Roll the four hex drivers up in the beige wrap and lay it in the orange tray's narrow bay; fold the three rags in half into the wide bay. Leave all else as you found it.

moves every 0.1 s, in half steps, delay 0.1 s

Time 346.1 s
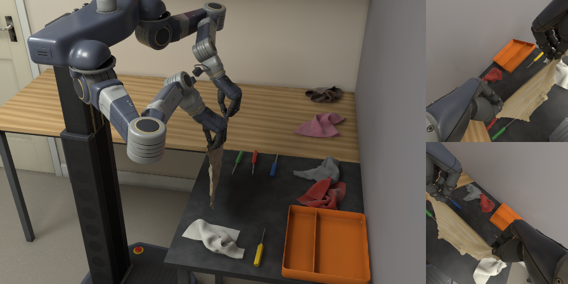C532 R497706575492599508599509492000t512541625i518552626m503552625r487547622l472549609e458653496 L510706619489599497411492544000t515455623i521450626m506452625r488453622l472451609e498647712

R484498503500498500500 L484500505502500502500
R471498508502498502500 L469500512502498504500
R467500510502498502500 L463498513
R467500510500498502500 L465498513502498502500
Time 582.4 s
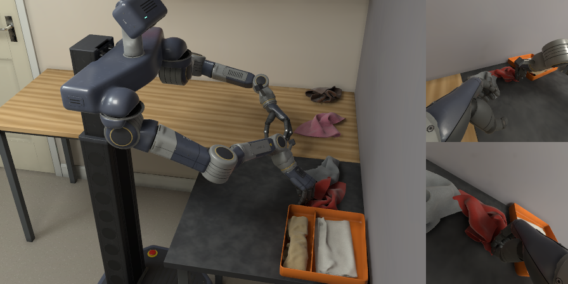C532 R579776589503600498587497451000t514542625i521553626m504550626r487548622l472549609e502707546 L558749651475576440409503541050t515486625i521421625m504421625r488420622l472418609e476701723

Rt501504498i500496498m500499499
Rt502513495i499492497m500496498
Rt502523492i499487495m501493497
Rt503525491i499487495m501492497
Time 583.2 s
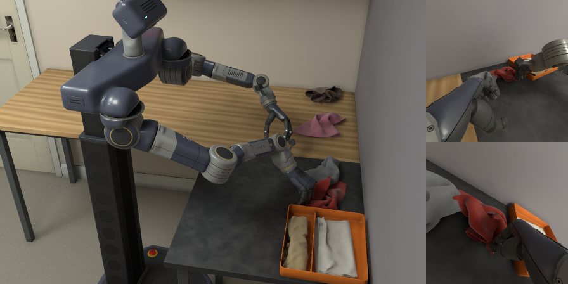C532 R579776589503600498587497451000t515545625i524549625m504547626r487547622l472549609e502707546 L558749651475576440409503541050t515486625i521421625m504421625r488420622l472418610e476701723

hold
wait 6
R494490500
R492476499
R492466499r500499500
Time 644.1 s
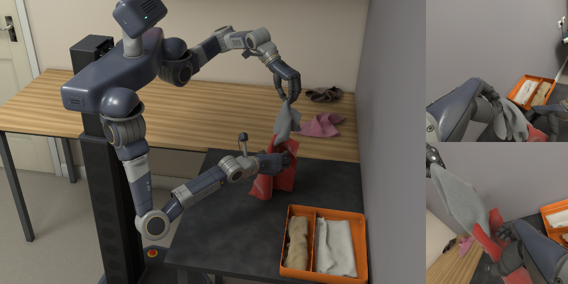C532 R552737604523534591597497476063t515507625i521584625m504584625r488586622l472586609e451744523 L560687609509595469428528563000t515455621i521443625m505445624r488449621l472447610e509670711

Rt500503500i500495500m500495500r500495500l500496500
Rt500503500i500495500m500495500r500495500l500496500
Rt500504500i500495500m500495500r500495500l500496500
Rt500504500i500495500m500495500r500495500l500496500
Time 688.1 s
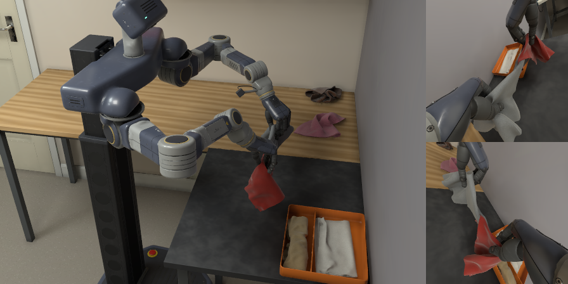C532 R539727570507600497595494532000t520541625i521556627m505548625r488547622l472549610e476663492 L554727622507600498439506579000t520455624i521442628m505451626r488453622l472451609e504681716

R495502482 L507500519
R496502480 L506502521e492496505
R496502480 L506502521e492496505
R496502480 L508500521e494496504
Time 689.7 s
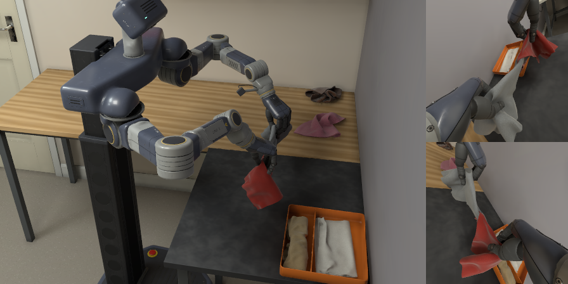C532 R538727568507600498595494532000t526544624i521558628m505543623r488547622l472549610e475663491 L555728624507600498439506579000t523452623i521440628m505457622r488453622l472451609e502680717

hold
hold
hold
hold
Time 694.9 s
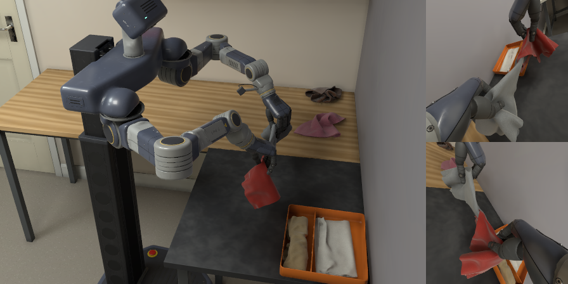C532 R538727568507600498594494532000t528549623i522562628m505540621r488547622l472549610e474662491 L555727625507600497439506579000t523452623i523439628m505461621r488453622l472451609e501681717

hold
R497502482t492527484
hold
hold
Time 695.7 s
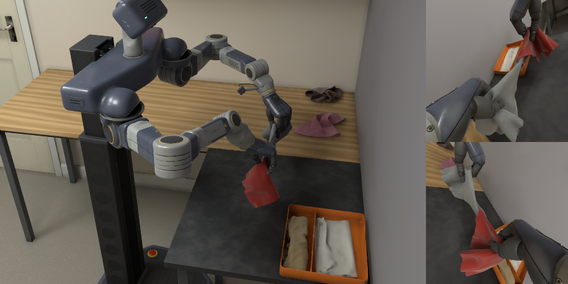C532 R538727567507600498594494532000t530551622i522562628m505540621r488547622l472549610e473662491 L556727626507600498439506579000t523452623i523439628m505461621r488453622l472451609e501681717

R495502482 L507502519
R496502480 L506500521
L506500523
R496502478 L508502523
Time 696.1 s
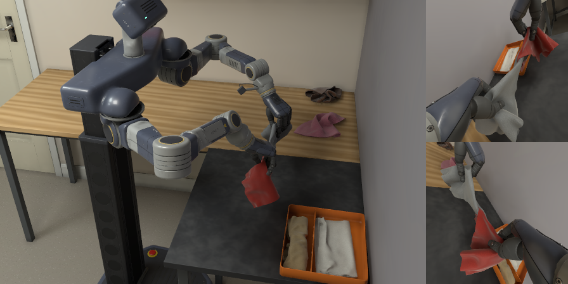C532 R537727567507600498594494533000t530552621i522562628m505539621r488547622l472549610e473662490 L556727626506600497439506579000t523451623i523439628m505461621r488453622l472451609e500681718

R496502476 L508502523t497472483
L508502523i495535485
hold
hold
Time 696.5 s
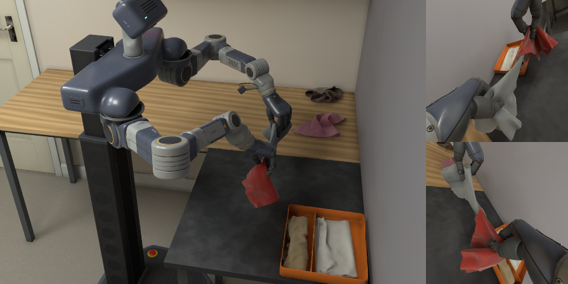C532 R537727566507600498594494532000t531553621i522561628m505539621r488547622l472549610e472662490 L556727628507600498439506579000t525449622i523437629m505461621r488453622l472451609e499681718

L505500514
hold
hold
hold
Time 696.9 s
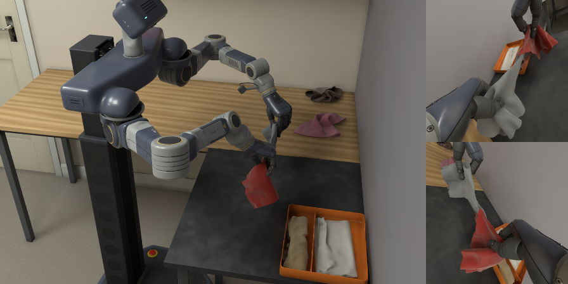C532 R537727566507600498594494532000t531553621i522561628m505539621r488547622l472549610e472662490 L556727628507600498439506579000t525449621i523437629m505461621r488453622l472451609e499681718

hold
R497502482 L507500515
R496502480 L507500519
R496502480 L507500519
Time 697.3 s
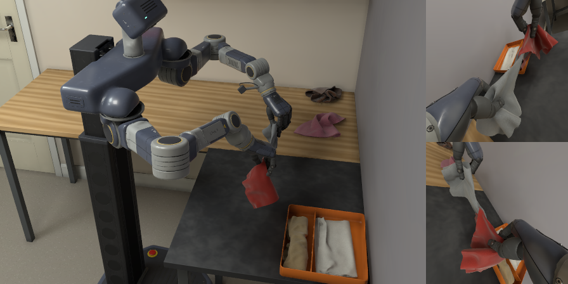C532 R537727566507600498594494532000t531553621i522561628m505539621r488547622l472549610e472662490 L556727628507600498439506579000t525449621i523436629m505461621r488453622l472451609e499681718

R496502480 L506500521
R496502478 L508500523
R496502476 L510502523
R498498500500500500500 L498498500500500500500
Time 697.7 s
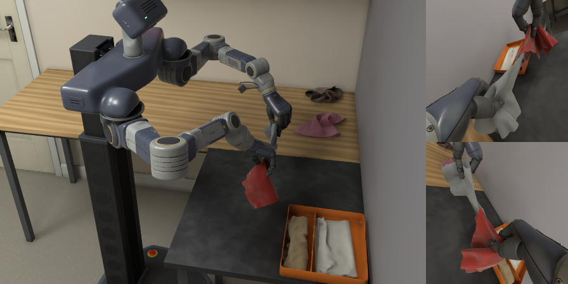C532 R537727565507600498594494533000t531553621i522561628m505539621r488547622l472549610e471662489 L556727629506600497439506579000t526448621i524435629m505461621r488453622l472451609e498681719

hold
L500498502500500500500
L498498498t495476485
hold
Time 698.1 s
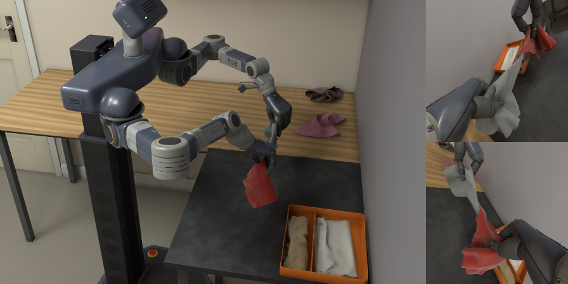C532 R537727567507600498594494533000t531553621i522561628m505539621r488547622l472549610e472662490 L556727629506600497439506579000t525448621i523435629m505461621r488453622l472451609e498682719

hold
L502500506
hold
hold
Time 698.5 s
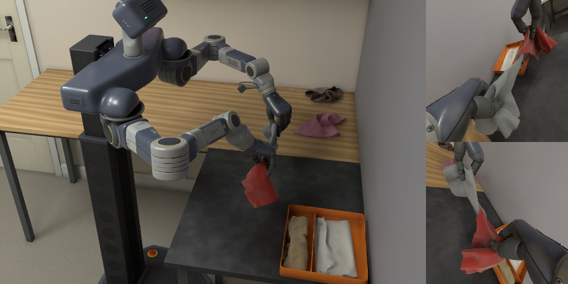C532 R537727566507600498594494533000t531553621i522561628m505539621r488547622l472549610e472662490 L556727628506600497440506580000t525448621i523436629m505461621r488453622l472451609e499682719

hold
hold
hold
hold
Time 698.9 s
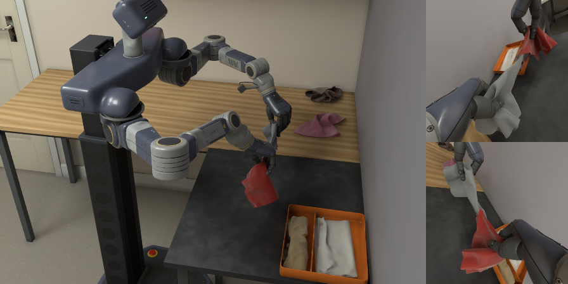C532 R537727566507600498594494533000t531553621i522561628m505539621r488547622l472549610e472662490 L556727628506600497440506579000t525448621i523436629m505461621r488453622l472451609e499682719

hold
hold
hold
R498492504502506500500t489524487i497467487 L498502498498496506500t495477486i495536486m500499500
R499482518504508502500t488520489i497469488m499501501 L493506489493492512500t494480489i496534487
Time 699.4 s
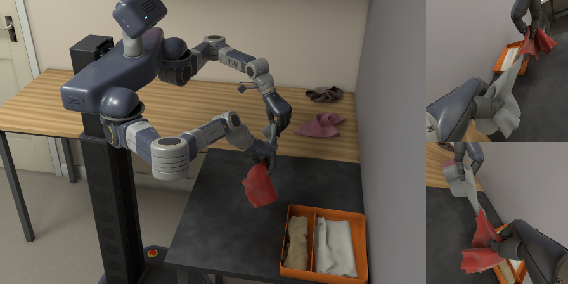C532 R537727567507600498594494533000t531553621i522561628m505539621r488547622l472549610e472662490 L556727628506600496439506579000t525449621i523436629m505461621r488453622l472451609e499682719

R500476524506508502500t488518491i498471489m499502501e517490513 L489506483491490513500t494482490i496532488m500498501
R500476526508510503500t488517492i498472490e517486515 L487506481489490515500t494483491i496530489m500498501
R498474528506510502500t488516493i499474491m500502501 L487506481489490515500t494485492m500498501
R496476526506508502500t489515493 L487506483489492513500t494485493i497528490
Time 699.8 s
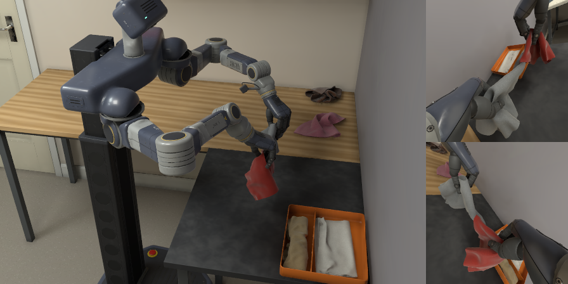C532 R537722572505600502597495526000t530551622i520560628m504541621r488547622l472549610e475660492 L554729624495599489433505574000t525451622i524438629m505459621r488453622l472451609e500684718

R496476524506508500500t488515493i499476491 L487506483487492513500t493485493
R494474522506510500500 L487506483487490513500i496526491
R494474522506510500500t488514493 L489506485487490513500m500499501e498514500
R494476524506508500500i496477492 L489506487485492513500t498484493e496518498
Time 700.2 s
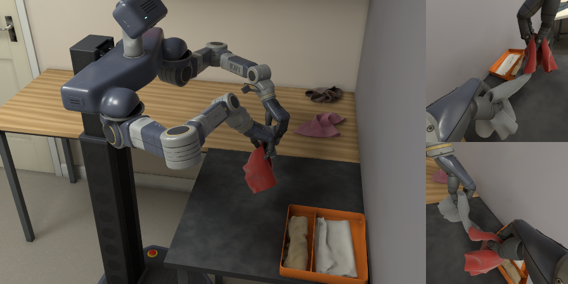C532 R537716577504600506598495518000t532550622i523559628m505542622r488547622l472549610e479658496 L551730620486597479428505569000t519454623i518440628m505459622r488453622l472451609e500688717

R494476522504510500500t486514494m500501500 L489506487485492513500e494520500
R494474520504510500500 L487506487485492513500e492524499
R494474520506510500500 L487506489485490513500i502523492
R494474520506510500500 L487508489483490513500
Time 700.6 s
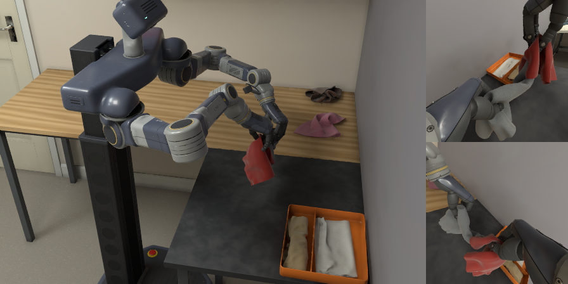C532 R536712582504599509599495512000t527549622i516557627m505541622r488547622l472549610e481655499 L549732617479593468424505564000t520454623i518442627m505459622r488453622l472451609e499692717

R493474517504510500500e515500513 L487508487483492513500
R493474517504510500500e519512513 L489506489483492513500t498483492
R493474517504510500500e517508513 L489508489483490513500
R493472517504510500500e513494515 L489508491483490515500
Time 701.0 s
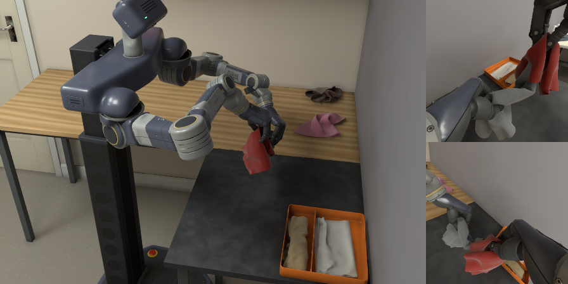C532 R535706587505599513600495503000t527549622i516557627m505541622r488547622l472549610e485655502 L546733614472584453418505557000t520455624i518442627m505459622r488453622l472451609e495699717

R491472515504510500500 L487508491481490513500
R489474515504510500500e513500513 L486508493481490513500
R491472513504510498500m500501501e517514513 L486508493481490513500
R491474511504510498500e515506515 L490508493481492511500
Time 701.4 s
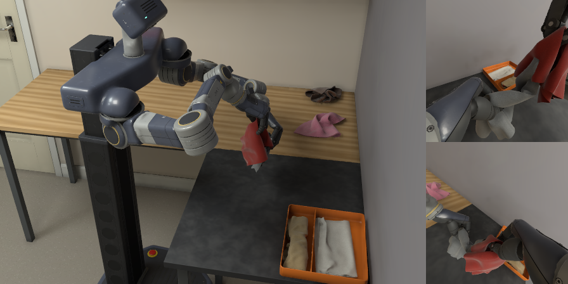C532 R533700591506599516600495495000t527549622i516557627m505541622r488547622l472549610e487654506 L544735612468573440414504550000t520455624i518442627m505459622r488453622l472451609e489707717

R494484506 L492504495487496507500
hold
hold
hold
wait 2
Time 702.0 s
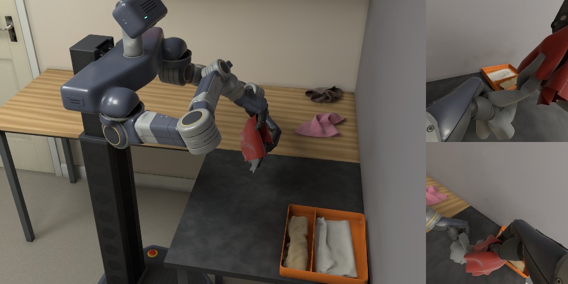C532 R533697592507598517599494492000t527549622i516557627m505542622r488547622l472549610e489655508 L543736611467567434412504547000t520455624i518442627m505459622r488453622l472451609e484712716

R496500498
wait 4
L498500500t498484493m500497501l500499500
Lt497496497i503512496m499488503r499491501l498493501
Lt495517501i503494500m499475506r498475502l497478502
Lt495529501i502479499m499467505r499473501l500472500
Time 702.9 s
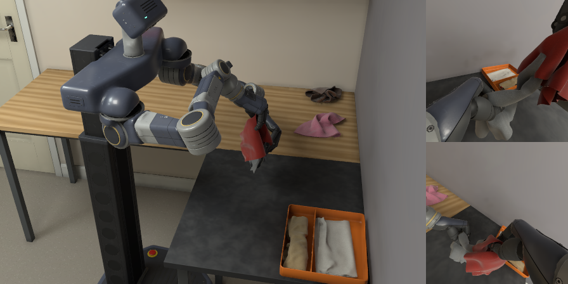C532 R533697592507598517599494492000t527549622i516557627m505542622r488547622l472549610e489655508 L543736611467567434412504547000t520458624i520444627m505453623r487447622l471447610e484712716

Lt496528500i501474498m500477500r501478499l501479499
Lt499516499i501482497m500486498r501489498
Lt500505500m500493499l501494499
Li500499500
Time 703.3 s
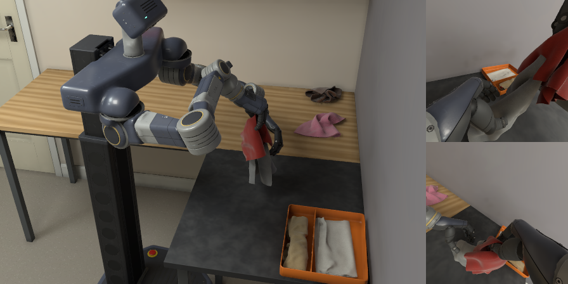C532 R533697592507598517599494492000t527549622i516557627m505542622r488547622l472549610e489655508 L543736611467567434412504547049t515486624i521421625m504423625r487421622l471422610e484712716

hold
hold
hold
hold
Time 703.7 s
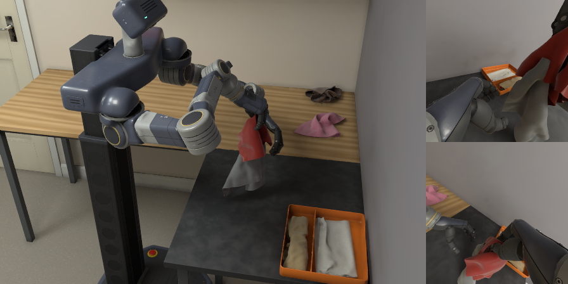C532 R533697592507598517599494492000t527549622i516557627m505542622r488547622l472549610e489655508 L543736611467567434412504547050t515486625i521421625m504421625r487420622l472418609e484712716

L498500502
hold
hold
L498498500
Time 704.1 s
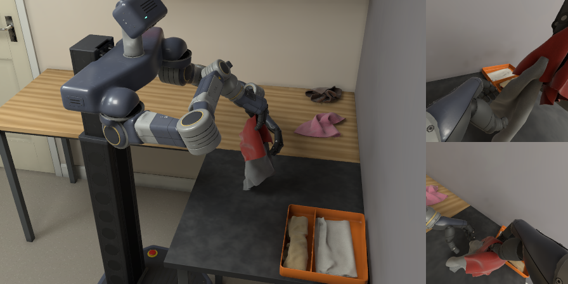C532 R533697592507598517599494492000t527549622i516557627m505542622r488547622l472549610e489655508 L543736611467567434412504547050t515486625i521421625m504421625r487420622l472418609e484712716

hold
hold
L498498500
L498498502
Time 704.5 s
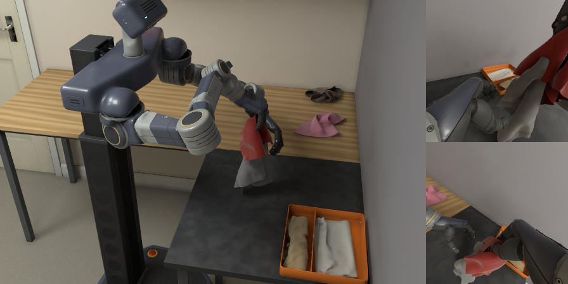C532 R533697592507598517599494492000t527549622i516557627m505542622r488547622l472549610e489655508 L543736611467567434412504547050t515486625i521421625m504421625r487420622l472418609e484712716

hold
hold
L498500500
hold
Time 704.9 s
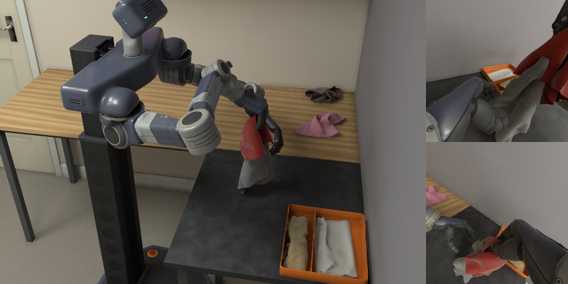C532 R533697592507598517599494492000t527549622i516557627m505542622r488547622l472549610e489655508 L543736612467567434412504547050t515486625i521421625m504421625r487420622l472418609e484712716

hold
hold
hold
L501500514498498502500
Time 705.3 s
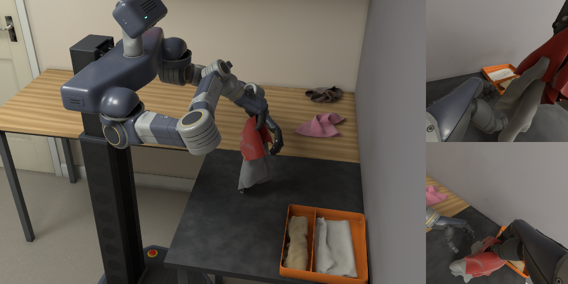C532 R533697592507598517599494492000t527549622i516557627m505542622r488547622l472549610e489655508 L543736612467567434412504547050t515486625i521421625m504421625r487420622l472418609e484712716

L506502531494496504500
L509502539492496503500
L509502539494496502500
L509504537496498502500e484504503
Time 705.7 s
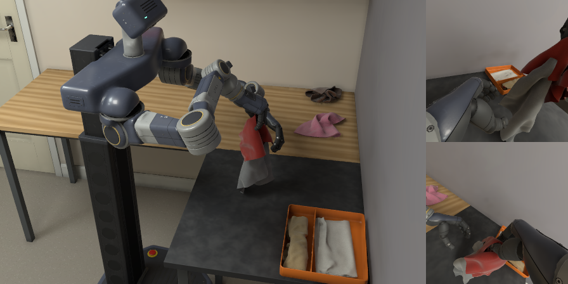C532 R533697592507598517599494492000t527549622i516557627m505542622r488547622l472549610e489655508 L545737619467563430411504545050t515486625i521421625m504421625r487420622l472418609e479715715

L509504535
L509502537
L509502537
L507504537
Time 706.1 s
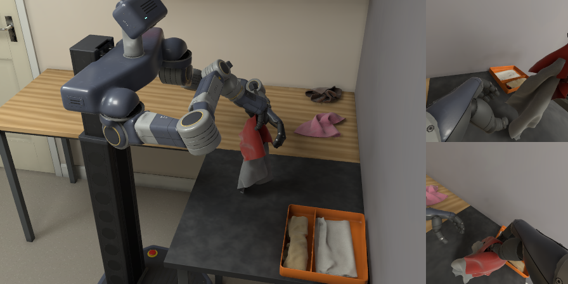C532 R533697592507598517599494492000t527549622i516557627m505542622r488547622l472549610e489655508 L547737627467562429410504544050t515486625i521421625m504421625r487420622l472418609e475716716

L507504537
L507504535502498500500
L509504535
L509504537504500498500e500490506
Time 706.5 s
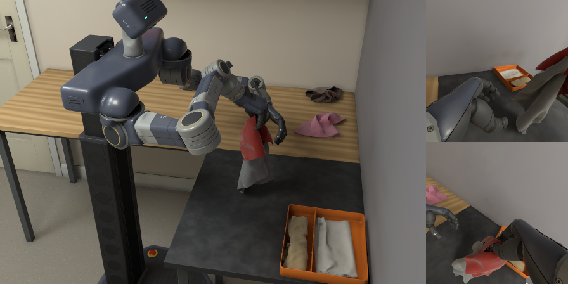C532 R533697592507598517599494492000t527549622i516557627m505542622r488547622l472549610e489655508 L550739635468562429410503544050t515486625i521421625m504421625r487420622l472418609e473717716

L507504535504502496500e502488506
L504502520504500498500
hold
L496498498
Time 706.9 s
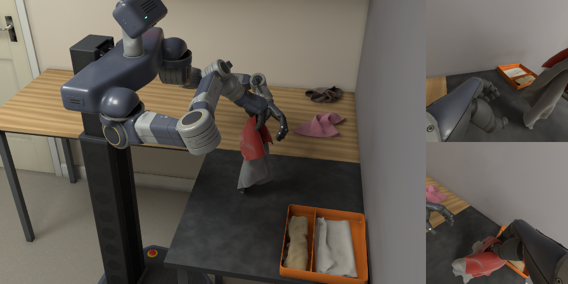C532 R533697592507598517599494492000t527549622i516557627m505542622r488547622l472549610e489655508 L552740641469565430410503544050t515486625i521421625m504421625r487420622l472418609e472715717

hold
hold
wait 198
R500512500 L496498504502502498500
R504526500500498500500 L495498508506502496500
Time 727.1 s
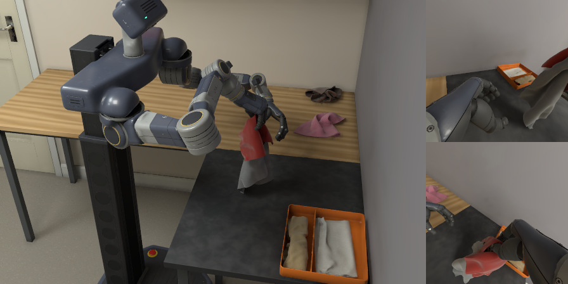C532 R533697592507598517599494492000t527549622i516557627m505542622r488547622l472549610e489655508 L551740641469565431410503544050t515486625i521421625m504421625r487420622l472418609e472715717

R506532500 L495496510508500495500
R508530501500498500500 L493496508508500495500
R510526501500496500500 L492498505508500497500
R516524501 L492498505506500496500
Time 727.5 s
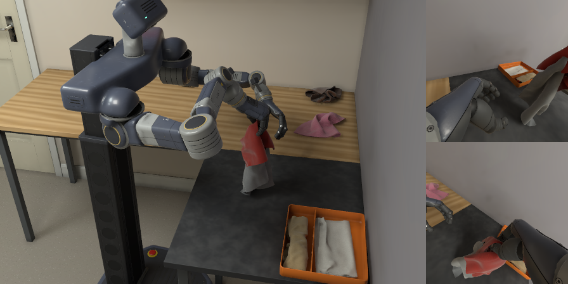C532 R535704592506598517600495493000t527549622i516557627m505542622r488547622l472549610e491659508 L551739643470569434411504545050t515486625i521421625m504421625r487420622l472418609e471713718

R522524502500498498500e506512502 L492500505506500494500
R524522502500496498500e506512504 L492500505508500495500
R528520502500496498500e506514502 L490498505508500497500
R530520502502496498500 L490500505508500497500
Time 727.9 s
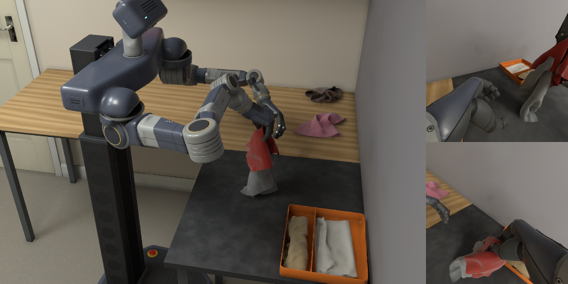C532 R540709593506598516600494496000t527549622i516557627m505542622r488547622l472549610e492662508 L549740645472574438411504545050t515486625i521421625m504421625r487420622l472418609e469712719

R532520500500496496500 L490500503508500495500
R532520500500496496500 L488500503508500495500
R530520500 L488500503508500497500
R528520500500496498500 L488500501508500497500
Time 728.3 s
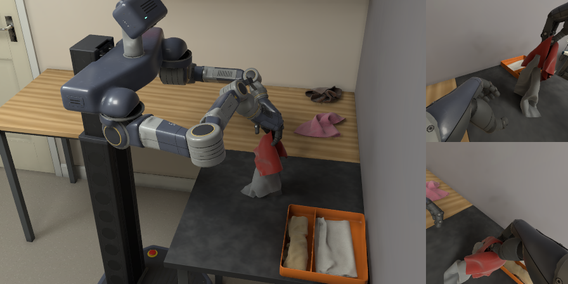C532 R547714593507598517600493499000t527549622i516557627m505542622r488547622l472549610e493666509 L548740646475578443411504545050t515486625i521421625m504421625r487420622l472418609e467710720

R526518500500496496500 L488502501508500495500
R526518500500498496500e506514504 L488502501508500495500
R524520500500498496500e506510506 L486500499508500497500
R524520500500498496500e506512506 L486500499508500497500
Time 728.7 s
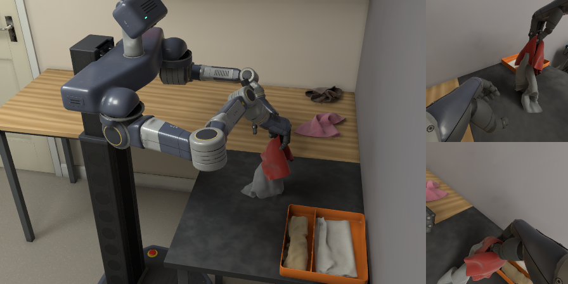C532 R554719594509598517600491502000t527549622i516557627m505541622r488547622l472549610e495669510 L546741647478583448411504545050t515486625i521421625m504421625r487420622l472418609e465708721

R524520500500496498500e506514506 L486500499508500497500
R526518500500496498500 L486502501508500497500
R526518500 L484502499506500494500
R524518500500498496500 L484502499506498494500
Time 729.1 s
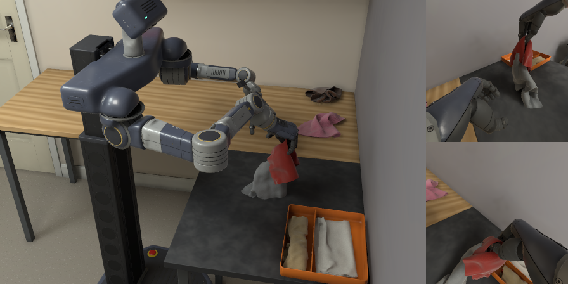C532 R560723594510598517599489504000t527549622i516557627m505541622r488547622l472549610e496672512 L543742647480586454411503545050t515486625i521421625m504421625r487420622l472418609e463706722

R522518500500496496500 L484502497508500497500e493484508
R524518500 L486500499508500497500
R526520500502498496500 L486502499508500495500
R524520500502496496500 L484504497508500495500
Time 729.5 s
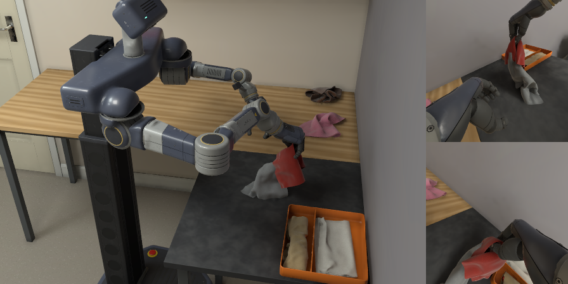C532 R566728594511598518599488506000t527549622i516557627m505541622r488547622l472549610e497676514 L540742647483589458411504545050t515486625i521421625m504421625r487420622l472418609e460704723

R524520498 L484502497510500495500
R524520498500498498500 L486502497510500495500
R524520500500496496500e507506513 L486504497508498497500
R526520500e507508513 L484506497508498497500e498482506
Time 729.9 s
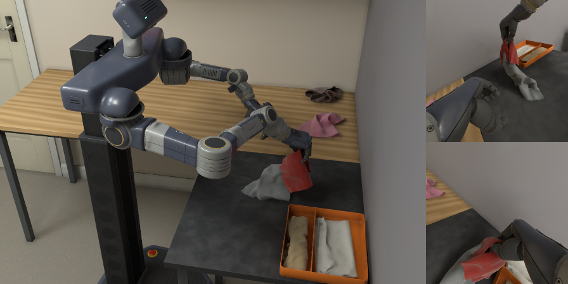C532 R573733595512598519599486508000t527549622i516557627m505541622r488547622l472549610e498680515 L538744647487593465411504545050t515486625i521421625m504421625r487420622l472418609e458702723

R526518498500496498500 L484504495510500495500e503472508
R524520500500496498500 L483504493510500495500e503470508
R526522500500496496500 L483506493510500495500e504478506
R526522498 L485506493510500495500e506486504
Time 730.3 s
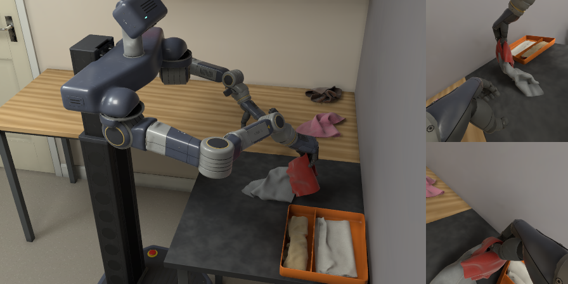C532 R579737595513597519598485511000t527549622i516557627m505541622r488547622l472549610e500682518 L535745647490595472411504545050t515486625i521421625m504421625r487420622l472418609e458697725

R526520498500498498500 L485506493510500495500e504494502
R524520500500496498500 L485504493508500495500e502498500
R512512499 L488502495506500496500e502500500
R502502498 Le504500500
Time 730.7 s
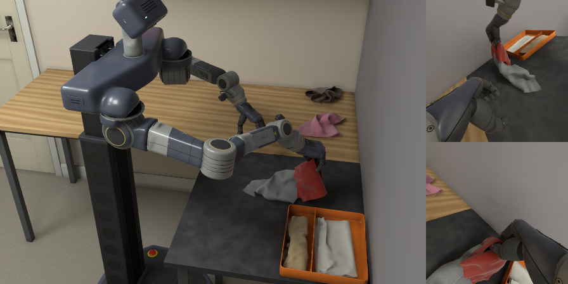C532 R585743595514597519598483514000t527549622i516557627m505541622r488547622l472549610e501685522 L532747646494598479411504545050t515486625i521421625m504421625r487420622l472418609e458695725

L498500498500500500500
L498500500
hold
hold
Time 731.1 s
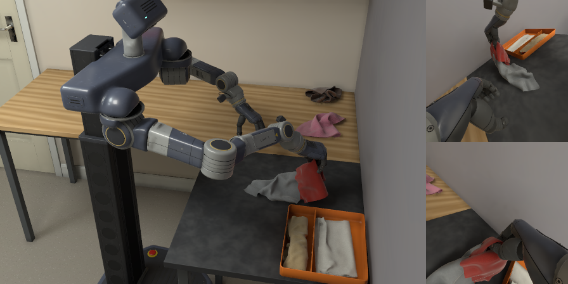C532 R586743595514597519598483514000t527549622i516557627m505541622r488547622l472549610e501685522 L532747645494598480411504545050t515486625i521421625m504421625r487420622l472418609e458695725

hold
hold
R496496500
hold
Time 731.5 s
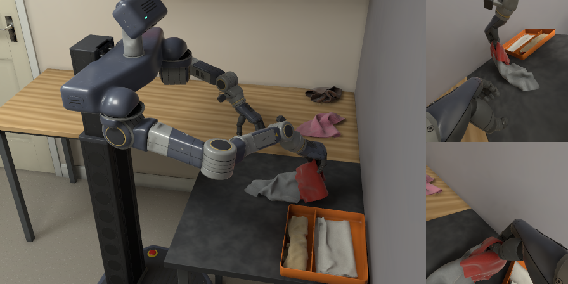C532 R586743595514597519598483514000t527549622i516557627m505541622r488547622l472549610e501685522 L532747646494598480411504545050t515486625i521421625m504421625r487420622l472418609e458695725

hold
hold
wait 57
R506510502 L507496509498502502500
R514524505498500500500 L519496517496504502500
